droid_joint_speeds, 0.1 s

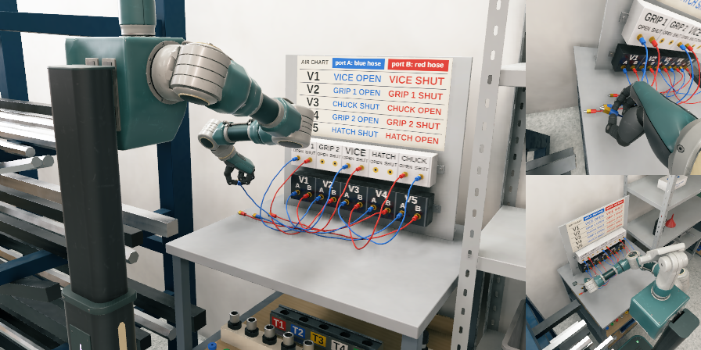R joints 66 6 -96 87 29 -88 130, 539 133 118, 13 26 -96, 81 -59 -5, 0, tips 18 35 106, 18 56 108, 7 45 62, -10 43 56, -22 42 51. Torso joints 867. Base. Camera -649 -842 562, 78 57 -26, 59 -80 0

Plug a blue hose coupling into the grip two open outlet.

[0.12, 0.07, 0.33, 0.06, 0.26, -0.52, 0.24, 1.00, 0.000, 0.000, 0.000, 0.000, 0.000, 0.000, 0.000, 0.000, 0.000, 0.000, 0.000, 0.000, 0.000, 0.000, 0.000, 0.003, 0.000, 0.000, 0.00]
